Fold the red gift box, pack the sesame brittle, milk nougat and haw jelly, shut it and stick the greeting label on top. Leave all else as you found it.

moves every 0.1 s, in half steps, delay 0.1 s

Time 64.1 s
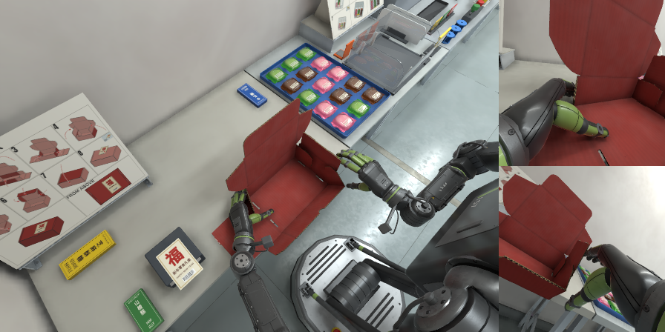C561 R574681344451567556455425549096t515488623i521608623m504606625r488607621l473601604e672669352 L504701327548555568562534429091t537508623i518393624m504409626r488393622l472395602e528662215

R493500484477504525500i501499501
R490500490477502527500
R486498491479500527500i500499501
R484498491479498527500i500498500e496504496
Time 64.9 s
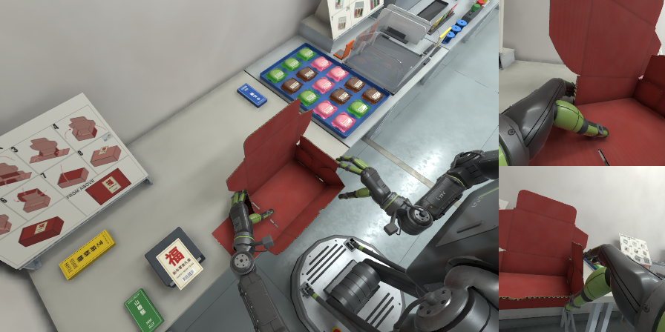C561 R570680338431561540481432571096t515488623i521603625m504606625r488607621l473601604e670673345 L504701327548555568562534429091t537508623i518393624m504409626r488393622l472395602e528662215

hold
Ri501504498
hold
Ri500504498
R500502504
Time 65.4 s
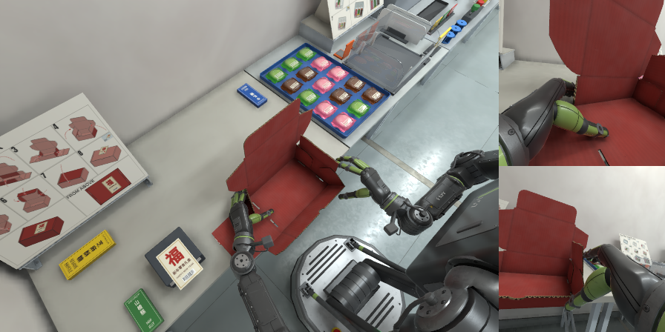C561 R570680338431561540481432571096t515488623i521604625m504606625r488607621l473601604e670673345 L504701327548555568562534429091t537508623i518393624m504409626r488393622l472395602e528662215

hold
Ri501505498
hold
Li503501500
Li504500500
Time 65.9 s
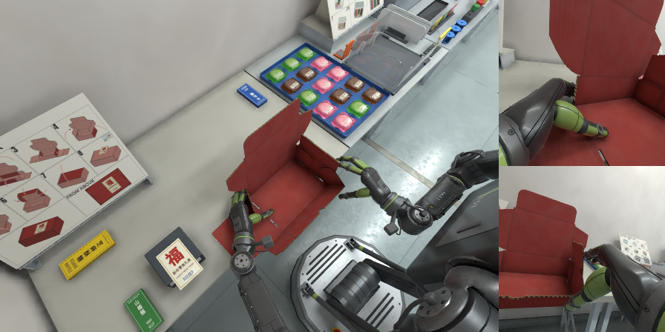C561 R570681338431561540481432571096t515488623i521605624m504606625r488607621l473601604e671672345 L504701327548555568562534429091t537508623i518393624m504409626r488393622l472395602e528662215

hold
hold
hold
hold
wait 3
